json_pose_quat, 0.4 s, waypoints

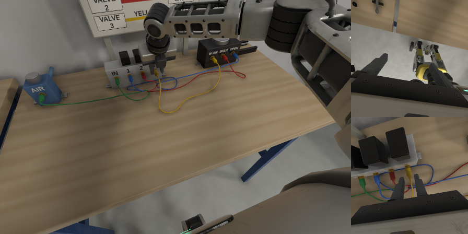R 611 -134 79, 38 0 -92, 0 -100 0, 26. L 199 278 351, 0 0 -100, 0 -100 0, 110. Base. Head -20 52. Camera 111 -26 434, 58 -21 -78, -34 -94 0
{"right": {"position": [0.611, -0.134, 0.079], "rotation": [0.001, -0.981, -0.001, -0.194], "gripper": 0.026}, "left": {"position": [0.199, 0.278, 0.351], "rotation": [0.000, -1.000, 0.000, 0.000], "gripper": 0.110}, "base": [0.000, 0.000, 0.000], "head": [-0.350, 0.900]}

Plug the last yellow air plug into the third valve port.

{"right": {"position": [0.541, -0.173, 0.129], "rotation": [0.000, -0.981, -0.001, -0.193]}, "left": {"position": [0.199, 0.277, 0.351]}}
